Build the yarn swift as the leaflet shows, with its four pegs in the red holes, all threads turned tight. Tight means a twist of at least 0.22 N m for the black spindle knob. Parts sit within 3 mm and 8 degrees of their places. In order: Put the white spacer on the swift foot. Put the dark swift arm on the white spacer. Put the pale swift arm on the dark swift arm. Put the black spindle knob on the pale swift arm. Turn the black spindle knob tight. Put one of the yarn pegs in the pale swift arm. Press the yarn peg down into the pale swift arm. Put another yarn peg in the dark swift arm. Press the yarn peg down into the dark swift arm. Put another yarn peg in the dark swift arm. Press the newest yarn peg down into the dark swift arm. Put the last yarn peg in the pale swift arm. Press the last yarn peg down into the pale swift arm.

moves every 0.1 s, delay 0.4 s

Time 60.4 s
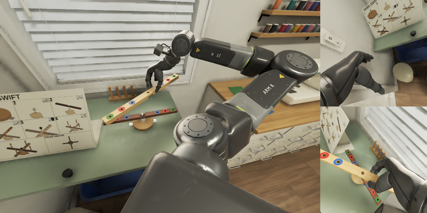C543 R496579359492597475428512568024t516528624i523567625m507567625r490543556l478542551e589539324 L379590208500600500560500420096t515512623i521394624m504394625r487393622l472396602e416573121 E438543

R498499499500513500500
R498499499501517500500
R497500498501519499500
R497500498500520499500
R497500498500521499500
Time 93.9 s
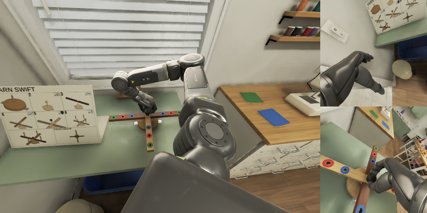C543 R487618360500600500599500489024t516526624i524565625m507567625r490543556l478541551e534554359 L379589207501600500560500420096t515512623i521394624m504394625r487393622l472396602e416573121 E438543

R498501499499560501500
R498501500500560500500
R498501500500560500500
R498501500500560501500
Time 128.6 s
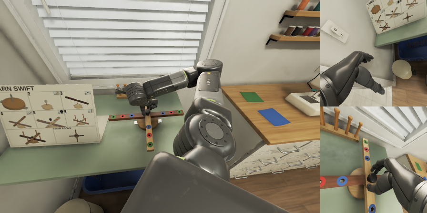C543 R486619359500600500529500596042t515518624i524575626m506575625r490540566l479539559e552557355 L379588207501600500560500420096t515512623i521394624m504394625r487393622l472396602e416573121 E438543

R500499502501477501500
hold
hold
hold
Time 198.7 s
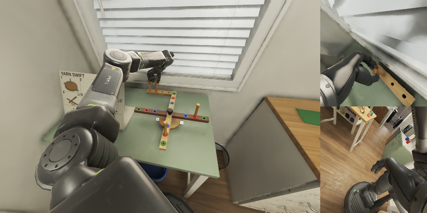C544 R590588210500600500480500402044t515517625i524576626m506576625r490540566l479539560e612526164 L489615428505600507584500446018t515471625i524440626m506436625r490460566l479461560e458549351 E545543

L500495499t501482494i499508497m499506496l501500497
L500491499t501484495r500500497
L499488499m500508497r500500497l501499497
L499484499t501491498i499504499m500506498r500500497
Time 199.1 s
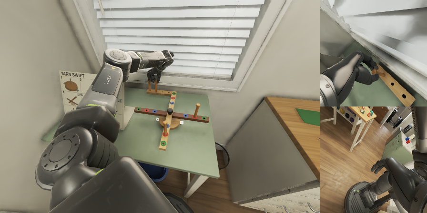C544 R590588210500600500480500402044t515517625i524576626m506576625r490540566l479539560e612526164 L489615428505600507584500446013t515470625i524443625m506440626r490460566l478461560e458549351 E545543

L500480499r500500497l501499498e499489499
L500473498r500500497l500500498
L499468493i498504499l500500498
L496468478r500499497l500500498
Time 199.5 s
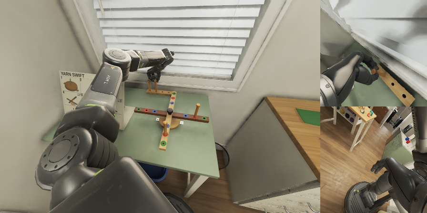C544 R590588210500600499480500402044t515517625i524576626m506576625r490540566l479539560e612526164 L489612428505600507584500446010t515467624i524446624m506439625r490460563l479461556e458548350 E545543

L493471462
L490478449t500490497i499505498l500499499
L488485444t501488496i499506498m500507497r499499499l500499499e456493488
L488489442t501487496m500508497e458499487
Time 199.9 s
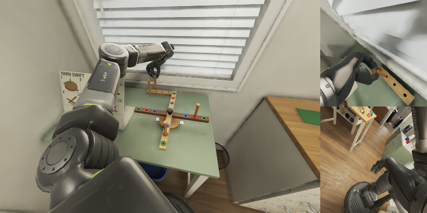C544 R590588210500600499480500402044t515517625i524576626m506576625r490540566l479539560e612526164 L489603427505600508584500446010t515467624i524445625m506439625r490460559l479460553e456544350 E545543

L489490442t501486495i498507497r500499499l500499499e464503488
L489491442r500499499
L489490442
L490492447
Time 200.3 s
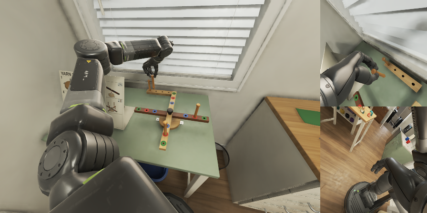C544 R590588210500600499480500402044t515517625i524576626m506576625r490540566l479539560e612526164 L486595413505600508584500445010t515467624i524446625m506439625r490459557l479460552e440540346 E545543

L491492452e483505491
L492495456e485495490
L492502456e486489489
L493508462e489492491
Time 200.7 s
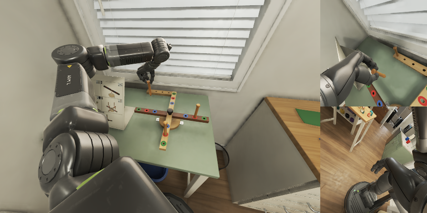C544 R590588210500600499480500402044t515517625i524576626m506576625r490540566l479539560e612526165 L481591388505600508584500445010t515467624i523446625m506439625r490458556l478458551e427542342 E545543

L496514476e495503497
L498515490e498507500
L500510499t500491497i499504498m500507497r500499499e501508502
L501505501t500492498i499504499
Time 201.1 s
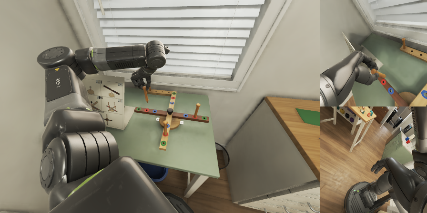C544 R590588210500600500480500402044t515517625i524576626m506576625r490540566l479539560e612526165 L477589370505599509584500445009t515467624i523446625m506439625r490458556l478458551e420542338 E545543

Lt500491498
Lm500506498
hold
hold
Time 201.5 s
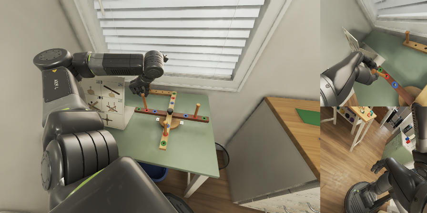C544 R590588210500600500480500402044t515517625i524576626m506576625r490540566l479539560e612526165 L476594364505600508584500445010t515467624i523446625m506439625r490458556l478458551e418544337 E545543

hold
hold
hold
L501500500
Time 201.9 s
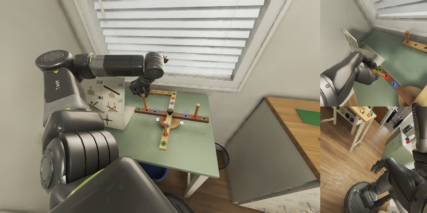C544 R590588210500600500480500402044t515517625i524576626m506576625r490540566l479539560e612526165 L476595365505600508584500446010t514468624i523446625m506439625r490457555l478458551e418544337 E545543

hold
hold
L500499500
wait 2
L502501503499500501500
L504502506497500503500
L504504506497500503500
L502504503
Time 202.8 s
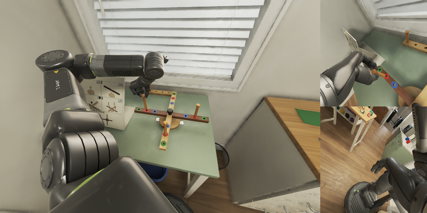C544 R590588210500600500480500402044t515517625i524576626m506576625r490540566l479539560e612526165 L476595365505600507584500446010t514468624i523446625m506439625r490457555l478458551e418544337 E545543

hold
L500501500e498504500
Le500506501
hold
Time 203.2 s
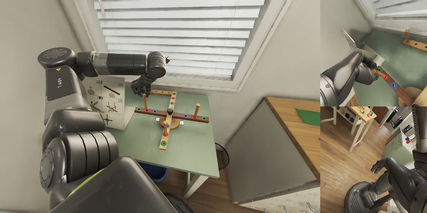C544 R590588210500600500480500402044t515517625i524576626m506576625r490540566l479539560e612526165 L477596366502600505584501446010t514468624i523446625m506439625r490457555l478458551e421543338 E545543

hold
hold
hold
L500499498
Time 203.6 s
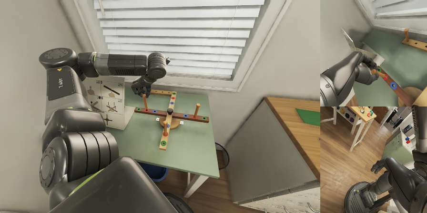C544 R590588210500600500480500402044t515517625i524576626m506576625r490540566l479539560e612526165 L477597367502600504584501445010t514468624i523446625m506439625r490457555l478458551e421544339 E545543

hold
L501500498
L501501499
L501502499
L500502500
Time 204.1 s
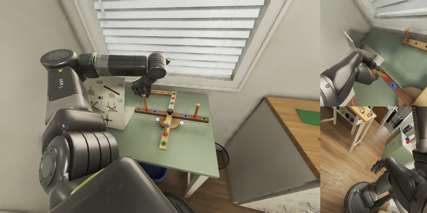C544 R590588210500600500480500402044t515517625i524576626m506576625r490540566l479539560e612526165 L477597367502600505584501446010t514468624i523446625m506439625r490457555l478458551e420544339 E545543

L500503500
hold
L501501500
hold
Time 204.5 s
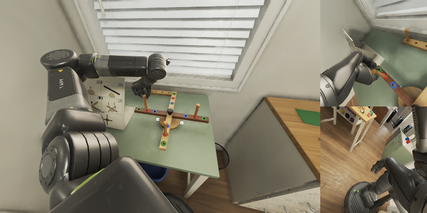C544 R590588210500600500480500402044t515517625i524576626m506576625r490540566l479539560e612526165 L477598366502600505584501446010t514468624i523446625m506439625r490457555l478458551e421544339 E545543

hold
hold
L500501499
L500503499
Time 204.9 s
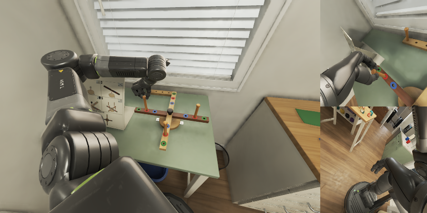C544 R590588210500600500480500402044t515517625i524576626m506576625r490540566l479539560e612526165 L477599366502600505584501446010t514468624i523446625m506439625r490457555l478458551e421545339 E545543

L500505500
L500506500t501489497i499505498m500507497
L500506500499500500500t501488496m500508496
L500505500t501486495i499506497
hold
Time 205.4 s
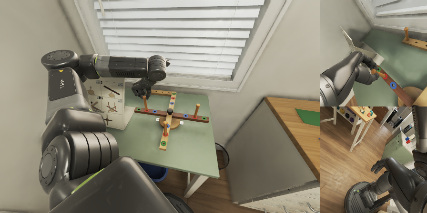C544 R590588210500600500480500402044t515517625i524576626m506576625r490540566l479539560e612526165 L477599366502600505584501446010t514468624i523446625m506439625r490457555l478458551e421545339 E545543

Lt501486496i499505498
hold
hold
L500502500t500493498i499502499m500504499
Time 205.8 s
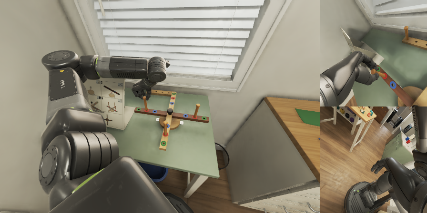C544 R590588210500600500480500402044t515517625i524576626m506576625r490540566l479539560e612526165 L477601366502600504584500445009t514468624i523447625m506440624r490457555l478458551e421545339 E545543

L500500500t500500499i500500499m500501500
L500495500t500501500i500499500m500499500
L500489500t500501500i500498500m500498500
L500484498t500501500i500498500m500498499
L499484495t500502500i500497500m500497500e498492497
L498490496t500505500i500490501m500496500r500501504l500501503e498492497
L499495498t501503500i500490501m500497501
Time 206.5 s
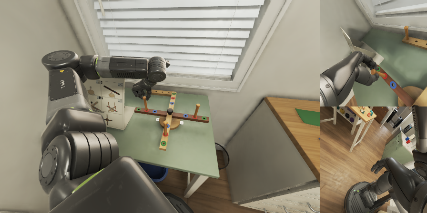C544 R590588210500600500480500402044t515517625i524576626m506576625r490540566l479539560e612526165 L477600366502600504584500445012t514469624i524446624m506438625r490457555l478458551e421545339 E545543

Li500492501r500502507l501502506
Li500496500r500501503l500501504
L501500500i500498500r500500502l500500503
Lt500496501i500504500m500505500r500501504l500500503
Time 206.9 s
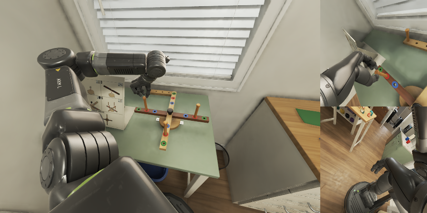C544 R590588210500600500480500402044t515517625i524576626m506576625r490540566l479539560e612526165 L476595365502600504584500446018t514472624i524442624m506435625r490457556l478459551e420543338 E545543

Li500504500
Lt500496500i500504500m500505500
Lt500495500i500505500m500505500
Lt500495500m500505500
